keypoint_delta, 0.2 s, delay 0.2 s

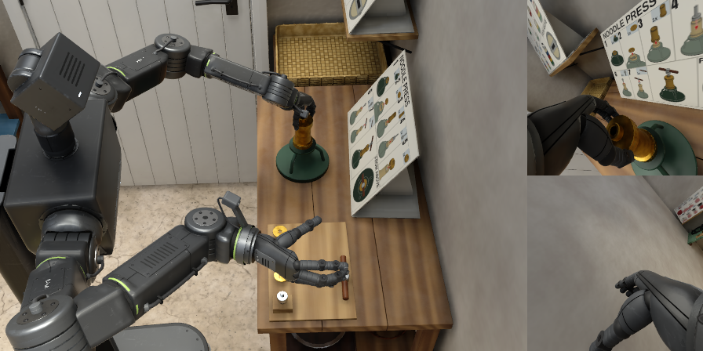R 70 847 578, 94 4 35, 35 -2 -94, 81, tips 13 -10 103, 18 89 104, 3 90 105, -11 90 102, -24 88 86. L 61 1287 1304, 0 100 0, -59 0 -81, 51, tips 13 -8 105, 21 -71 105, 5 -71 105, -8 -34 52, -17 -33 47. Base. Camera 1473, -3 76 65, 100 4 0

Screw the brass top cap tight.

R499499501500501500500501500 L499502501485500553514500443t500485498i499509500m500508499r500500497l500500497 B500500500
